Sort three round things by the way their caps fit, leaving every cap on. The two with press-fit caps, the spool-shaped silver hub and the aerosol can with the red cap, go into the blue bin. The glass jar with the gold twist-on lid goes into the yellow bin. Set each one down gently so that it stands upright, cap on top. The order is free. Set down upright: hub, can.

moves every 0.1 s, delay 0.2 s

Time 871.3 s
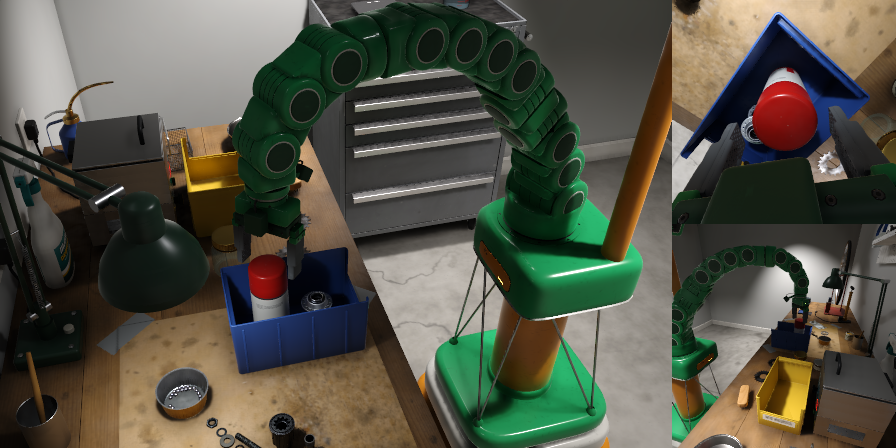C537 R471673459496600493411500546086e529595501

R482483542501510499500
R479502549502512499500
R479515548502512499500
R478524546502512499500
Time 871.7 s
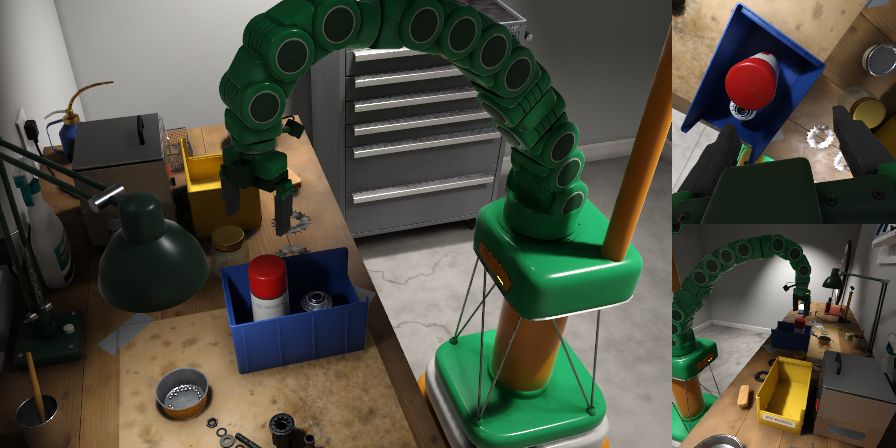C537 R464665475496600495418500557094e525591510

R478530542502511498500
R478536540502511498500
R479538537502511499500
R480538534502511499500
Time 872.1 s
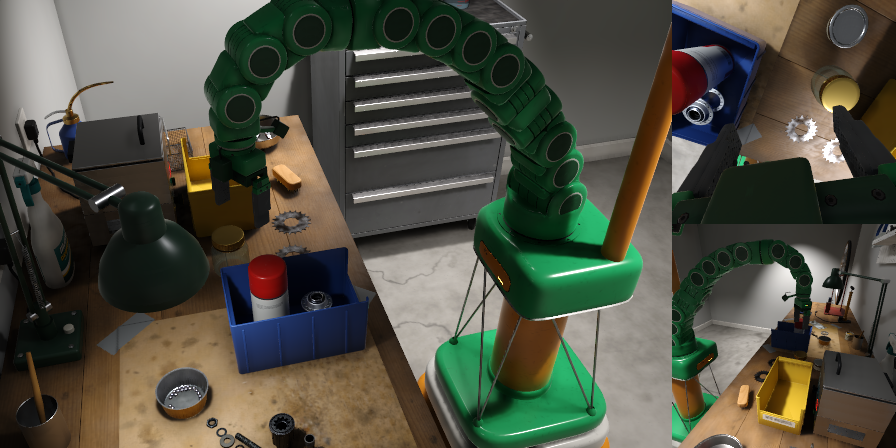C537 R454677493498600498429501570094e517597519

R481536532502510499500
R483530527501508500500
R487522520500506500500
R494511510
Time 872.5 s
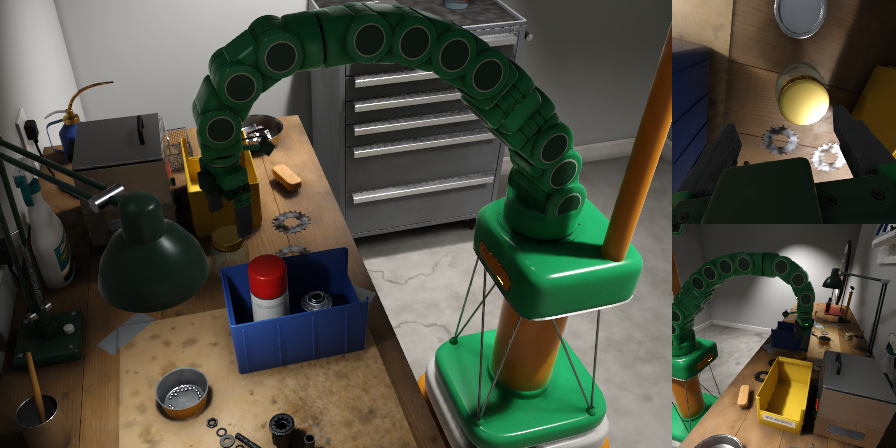C537 R446694508500600500441500580094e508606526

hold
hold
R500512500
R500525500
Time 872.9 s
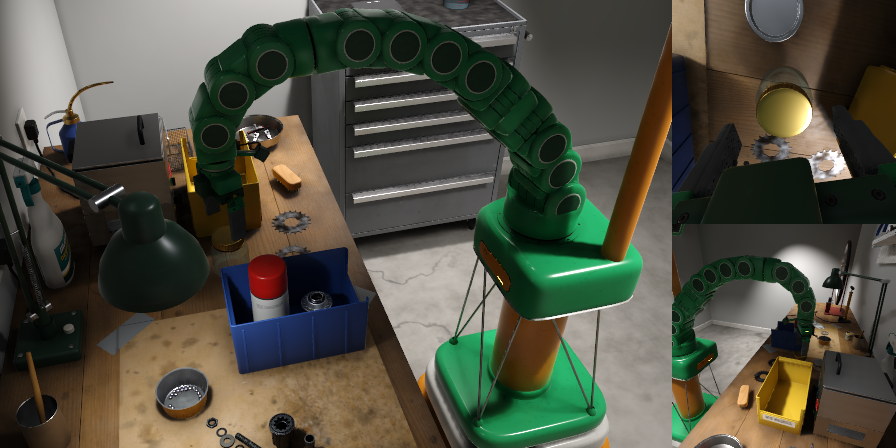C537 R445696509500600500442500581094e506608527

R500535501
R500537501
R501532500
R500522499
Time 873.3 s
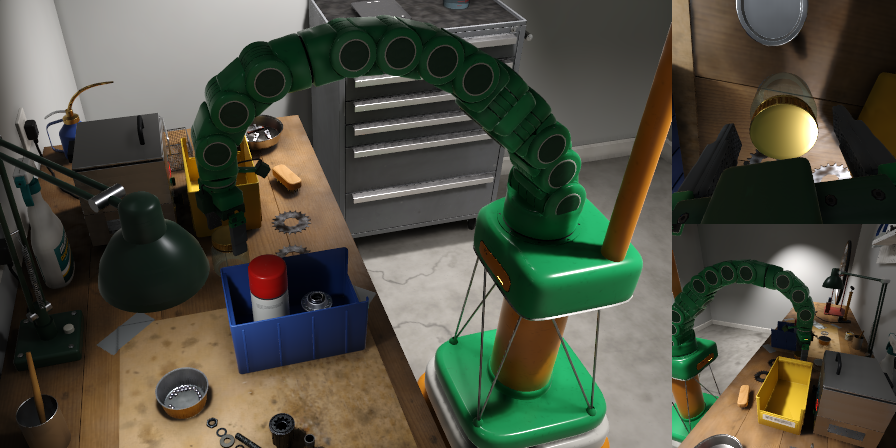C537 R445709509501600500442501581094e503614527

R499511500500500501500
hold
R501500500
R501500500500500500472
